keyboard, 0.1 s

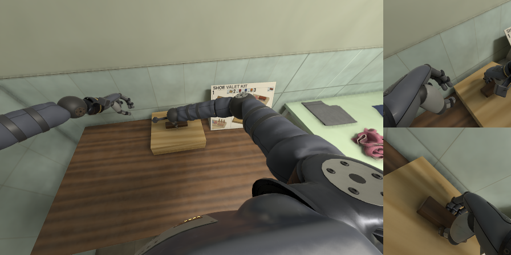R -101 639 531, 9 100 4, -19 -2 98, 35, tips 14 22 124, 21 72 125, 3 72 125, -13 72 122, -27 67 109. L -303 437 452, 35 91 21, -4 24 -97, 22, tips 15 -28 124, 24 -65 125, 7 -65 125, -10 -40 66, -21 -39 60. Base. Head -22 52. Camera 743, 0 79 62, 100 0 0

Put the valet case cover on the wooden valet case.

R> x15
